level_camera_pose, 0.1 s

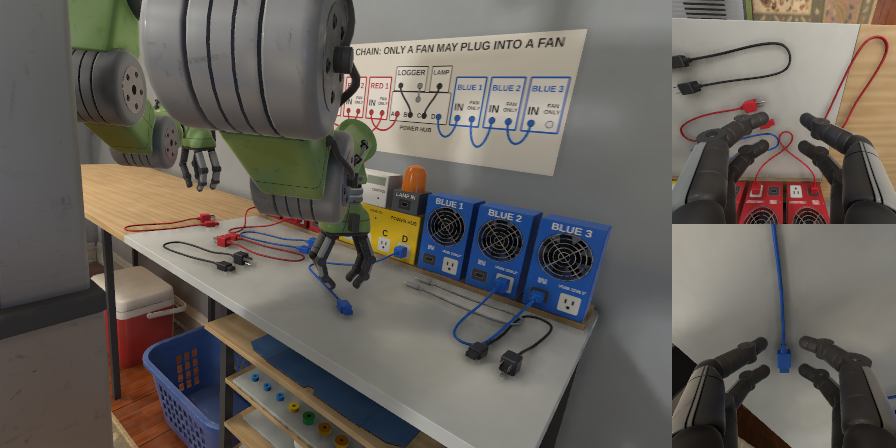R 36 291 693, 3 100 -6, 94 -1 33, 34, tips 18 -25 146, 18 25 146, -18 25 147, -18 -25 146. L -339 188 1006, 5 100 7, -76 0 65, 34, tips 18 25 147, 18 -25 147, -18 -25 147, -18 25 147. Base. Camera 344, 2 26 97, 100 -9 0
R509573423503600494594499533034t500500500i500500500m500500500r500500500 L415547502505600507424500565034t500500500i500500500m500500500r500500500 B500500500

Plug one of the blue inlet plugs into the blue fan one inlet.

R509575422503600494594499533034 L415547502505600507424499565034t500500501
